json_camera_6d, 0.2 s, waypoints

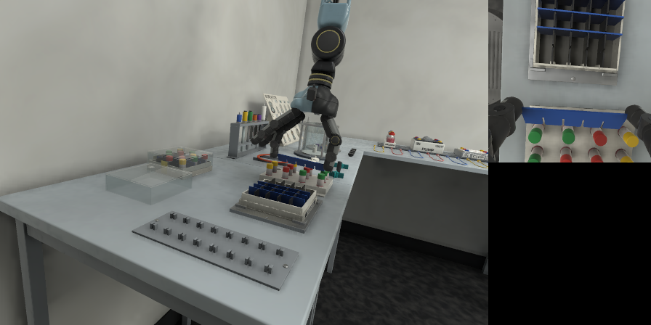R 151 -17 691, -22 98 4, -90 -22 38, 119, tips 0 -67 180, 30 126 156, 0 76 179, -30 127 155. Camera 235, 9 -97 -23
{"arm": {"position": [0.151, -0.017, 0.691], "rotation": [-0.382, -0.044, -0.923, -0.898, -0.217, 0.382], "gripper": 0.119, "thumb": [0.000, -0.067, 0.180], "index": [0.030, 0.126, 0.156], "middle": [0.000, 0.076, 0.179], "ring": [-0.030, 0.127, 0.155]}}

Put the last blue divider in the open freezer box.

{"arm": {"position": [0.148, -0.016, 0.684], "rotation": [-0.353, -0.145, -0.924, -0.896, -0.231, 0.378], "gripper": 0.105, "thumb": [0.000, -0.055, 0.181], "index": [0.030, 0.125, 0.156], "middle": [0.000, 0.061, 0.181], "ring": [-0.030, 0.128, 0.154]}}
